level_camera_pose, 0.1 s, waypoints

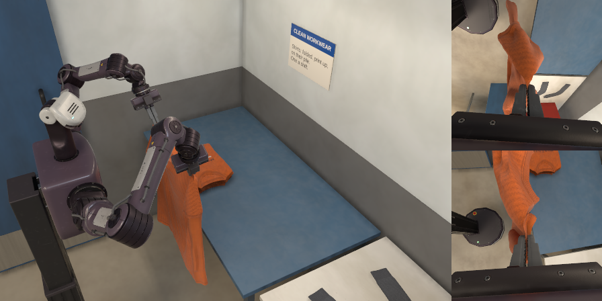R -128 840 1047, -4 89 45, 91 -15 39, 3. L -298 842 1377, 35 89 -29, 84 -16 52, 3. Base. Camera 2237, -1 58 81, 100 1 0
R468710512496589545591485539003 L425710594535589471584484552003 B500500500

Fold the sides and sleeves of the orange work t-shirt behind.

R468718512496589545591485539001 L425719594535589471584484552004
